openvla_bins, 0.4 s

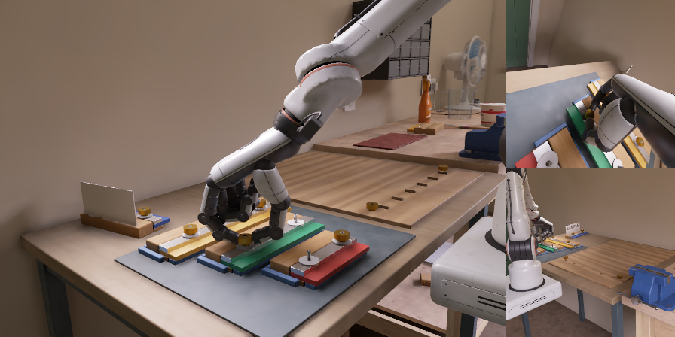R -13 122 692, 5 97 24, -97 -1 23, 7, tips 22 45 155, 27 84 157, 9 63 99, -14 58 88, -31 58 79. Camera 317, -4 -97 -24

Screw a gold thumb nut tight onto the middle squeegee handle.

128 128 128 128 128 128 28 126 118 130 127 137 130 128 128 128 128 128 128 128 128 128
